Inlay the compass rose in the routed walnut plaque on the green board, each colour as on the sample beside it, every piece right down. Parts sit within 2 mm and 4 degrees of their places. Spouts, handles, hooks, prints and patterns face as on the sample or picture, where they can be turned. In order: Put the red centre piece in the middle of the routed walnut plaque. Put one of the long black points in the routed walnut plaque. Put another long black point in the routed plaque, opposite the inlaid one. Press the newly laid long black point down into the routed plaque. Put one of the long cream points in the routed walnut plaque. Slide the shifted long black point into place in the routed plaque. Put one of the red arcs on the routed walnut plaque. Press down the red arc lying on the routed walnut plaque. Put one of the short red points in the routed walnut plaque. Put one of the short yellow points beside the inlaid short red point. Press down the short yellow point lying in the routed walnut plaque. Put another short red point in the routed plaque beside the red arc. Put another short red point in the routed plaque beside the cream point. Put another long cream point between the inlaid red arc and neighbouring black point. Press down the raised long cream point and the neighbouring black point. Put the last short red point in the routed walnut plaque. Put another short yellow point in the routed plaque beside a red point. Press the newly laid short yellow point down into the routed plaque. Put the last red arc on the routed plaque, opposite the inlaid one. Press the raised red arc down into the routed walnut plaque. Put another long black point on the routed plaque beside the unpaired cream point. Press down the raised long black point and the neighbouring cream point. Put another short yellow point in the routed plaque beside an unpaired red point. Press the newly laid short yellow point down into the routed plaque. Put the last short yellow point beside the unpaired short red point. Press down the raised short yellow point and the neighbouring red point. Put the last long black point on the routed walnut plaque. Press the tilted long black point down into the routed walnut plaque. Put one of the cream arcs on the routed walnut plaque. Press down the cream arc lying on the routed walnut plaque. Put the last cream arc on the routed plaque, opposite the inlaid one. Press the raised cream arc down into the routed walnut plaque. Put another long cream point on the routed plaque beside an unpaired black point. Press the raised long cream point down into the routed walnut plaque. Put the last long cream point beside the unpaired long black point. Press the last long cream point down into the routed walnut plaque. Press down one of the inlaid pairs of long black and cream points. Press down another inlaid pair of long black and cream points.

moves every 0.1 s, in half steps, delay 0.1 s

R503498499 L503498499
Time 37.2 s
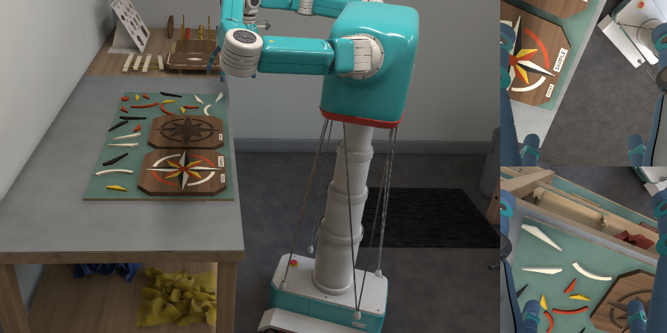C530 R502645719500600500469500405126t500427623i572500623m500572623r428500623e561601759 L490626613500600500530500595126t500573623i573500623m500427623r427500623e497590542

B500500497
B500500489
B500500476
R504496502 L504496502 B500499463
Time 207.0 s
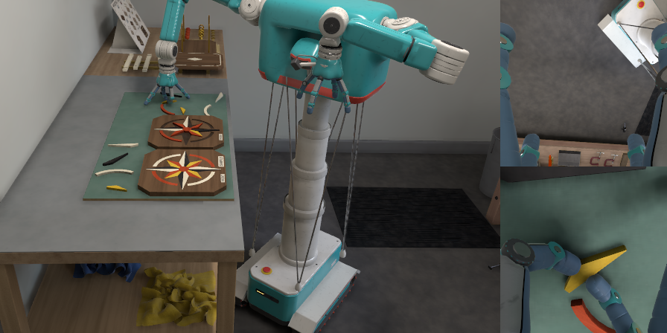C530 R424696712498600500550501414012t500487611i589500614m500512611r409500613e443581746 L554626559500600500418500558126t500573623i573500623m500427623r427500623e623590544

R502494501i498500502r502500501
R502484501
R500472500500498500500
R502464496500494500500i501500499r503500502
R504464488498490499500i502500498r504500503
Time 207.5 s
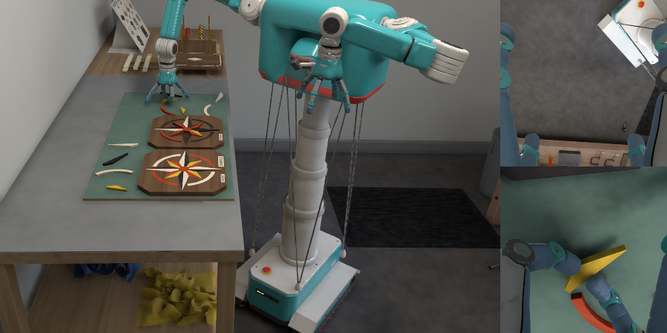C530 R424693712499600500551501414011t500487611i588500616m500512612r411500614e444579746 L553626559500600500418500558126t500573623i573500623m500427623r427500623e623590544

R504466479498482499500
R507476472500476500500i499500500
R508488466500470500500i497500502
R509496460498466499500
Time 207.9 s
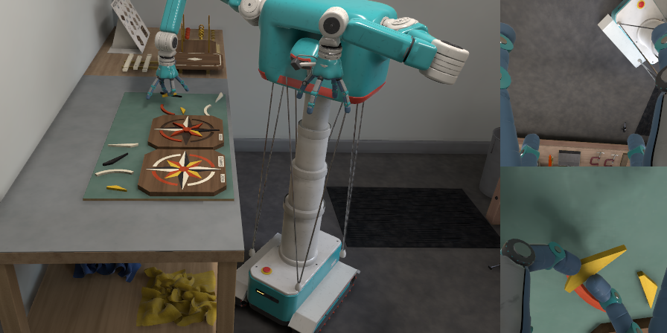C530 R425687708499600499561500421011t500487611i589500614m500512612r415500617e446576747 L554626559500600500418500558126t500573623i573500623m500427623r427500623e623590544

R511498461500464500500
R512498459500464500500
R511498461498466499500
R511498461498466499500
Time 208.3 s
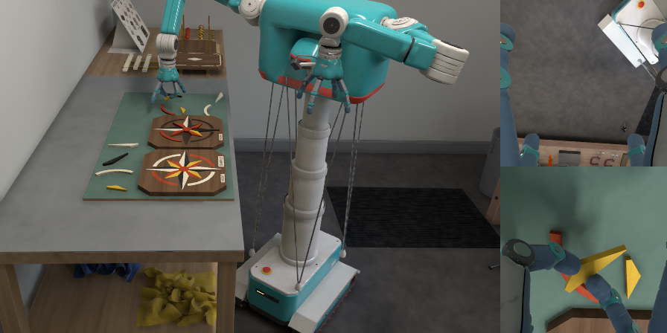C530 R428686698500600499580500440011t500487611i586500616m500512612r415500617e444579745 L554626559500600500418500558126t500573623i573500623m500427623r427500623e623590544

R511498461500464500500
R511498461500464500500
R511498461500466500500
R511498461500466500500e484516479
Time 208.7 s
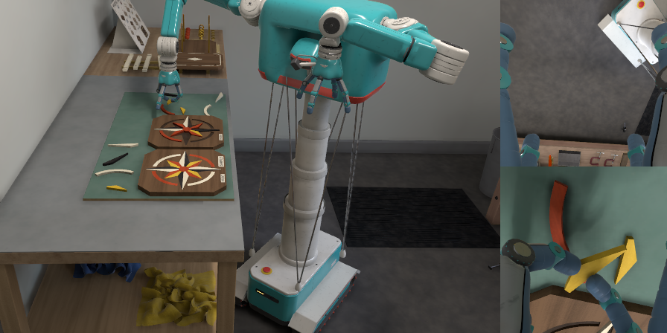C530 R430686689500600499593499464011t500487611i586500617m500512612r415500617e441584742 L554626559500600500418500558126t500573623i573500623m500427623r427500623e623590544

R511498461501464498500
R509496460498464499500
R511498461498466499500
R511498461500466500500
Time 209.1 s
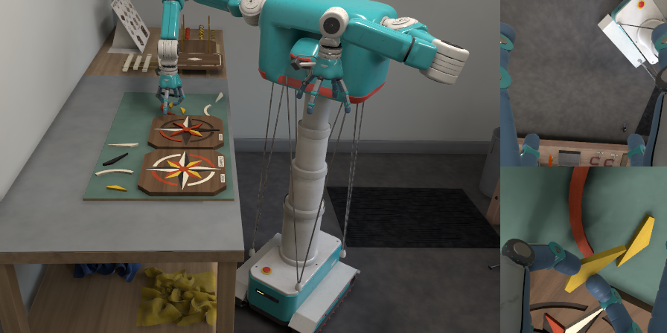C530 R432686680501600499600499491011t500487611i586500617m500512612r415500617e437588737 L553626559499600500418500558126t500573623i573500623m500427623r427500623e623590544

R511498461500464500500
R509496460500464500500
R511498461500466500500
R511498461500466500500
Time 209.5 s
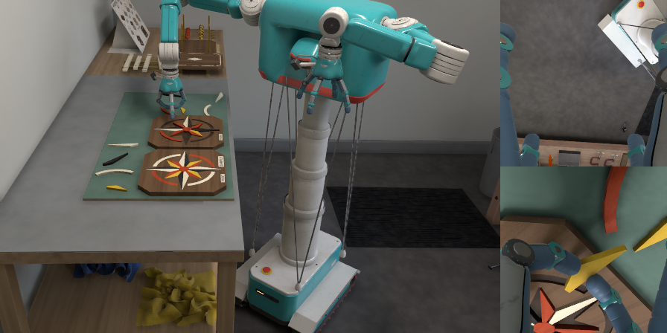C530 R434686671502600500598498518011t500487611i586500617m500512612r415500617e434592732 L554626559500600500418500558126t500573623i573500623m500427623r427500623e623590544

R511498461500466500500
R511498461501466498500
R511496461500464500500
R511498461500464500500
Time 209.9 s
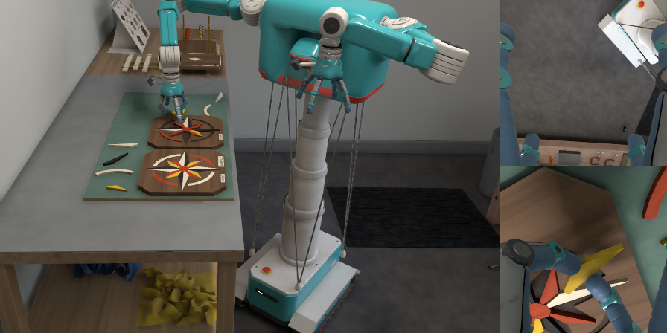C530 R437686662503600501590497543011t500487611i586500617m500512612r415500617e432597725 L554626559500600500418500558126t500573623i573500623m500427623r427500623e623590544

R511498461500466500500
R512498463500468500500
R510496467500470500500e494508468
R506500474500478500500e496506469
